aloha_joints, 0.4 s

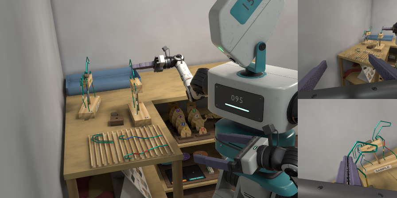R joints -45 40 132 55 -77 89 -30, -25 -826 1093, 89 -46 -1, -37 -69 -62, 3. L joints 14 21 6 135 -83 82 -24, 349 54 1089, 16 -98 -15, -98 -17 8, 128. Torso joints 334. Base. Camera 1067 683 1639, -57 -73 -37, -77 64 -7
[0.249, 0.370, 0.110, 2.364, -1.449, 1.437, -0.415, 1.00, -0.788, 0.699, 2.303, 0.963, -1.349, 1.558, -0.529, 0.03, 0.334, 0.000, 0.000, 0.000]

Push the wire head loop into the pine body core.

[0.249, 0.370, 0.109, 2.364, -1.449, 1.437, -0.414, 1.00, -0.778, 0.694, 2.295, 0.957, -1.348, 1.558, -0.545, 0.00, 0.334, 0.000, 0.000, 0.000]
